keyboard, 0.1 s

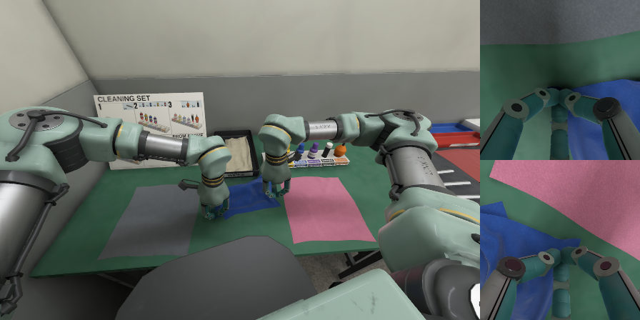R 121 462 326, 12 99 -7, 2 -7 -100, 0, tips 0 -7 146, 7 4 147, -5 5 147. L -87 491 267, -8 99 -11, -42 7 90, 0, tips 0 5 146, 5 -4 148, -6 -4 146. Base. Head -17 43. Camera 507, 0 69 73, 100 0 0

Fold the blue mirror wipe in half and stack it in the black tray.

L> a3 s1 z6
